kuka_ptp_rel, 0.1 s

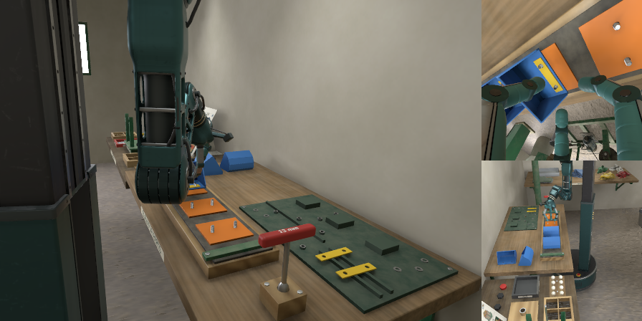R joints -81 -7 135 -16 -80 -143, 146 336 983, -9 30 -95, -71 -69 -15, 51, tips 0 -34 153, 29 17 153, -29 17 153. Torso joints 768. Base. Camera 107 -558 1242, 20 95 -26, 98 -19 4

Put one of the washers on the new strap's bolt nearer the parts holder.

PTP_REL {A1 -0.03, A2 -0.10, A3 0.25, A4 -0.02, A5 -0.15, A6 -0.02}
GRIP(50.5)
